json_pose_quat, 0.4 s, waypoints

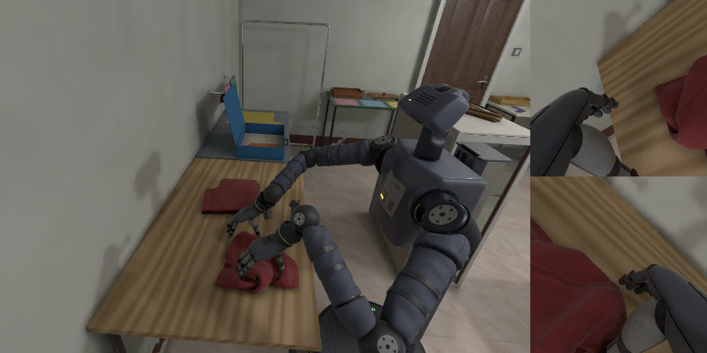R 602 -104 829, 1 0 -100, 100 0 1, 96, tips 15 -12 123, 21 106 124, 4 106 125, -13 107 122, -28 104 102. L 530 185 963, 0 0 -100, -100 0 0, 96, tips 15 12 123, 21 -106 124, 4 -106 125, -13 -107 122, -28 -104 102. Base. Camera 542 778 1607, -1 -87 -50, -100 -1 4
{"right": {"position": [0.602, -0.104, 0.829], "rotation": [0.002, 0.707, 0.707, 0.002], "gripper": 0.096, "thumb": [0.015, -0.012, 0.123], "index": [0.021, 0.106, 0.124], "middle": [0.004, 0.106, 0.125], "ring": [-0.013, 0.107, 0.122], "little": [-0.028, 0.104, 0.102]}, "left": {"position": [0.530, 0.185, 0.963], "rotation": [0.000, 0.707, -0.707, 0.000], "gripper": 0.096, "thumb": [0.015, 0.012, 0.123], "index": [0.021, -0.106, 0.124], "middle": [0.004, -0.106, 0.125], "ring": [-0.013, -0.107, 0.122], "little": [-0.028, -0.104, 0.102]}, "base": [0.000, 0.000, 0.000]}

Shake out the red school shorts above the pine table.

{"right": {"rotation": [0.000, 0.707, 0.707, 0.000], "gripper": 0.092, "thumb": [0.015, -0.005, 0.124], "index": [0.021, 0.098, 0.125], "middle": [0.004, 0.099, 0.125], "ring": [-0.013, 0.100, 0.122], "little": [-0.028, 0.100, 0.105]}}
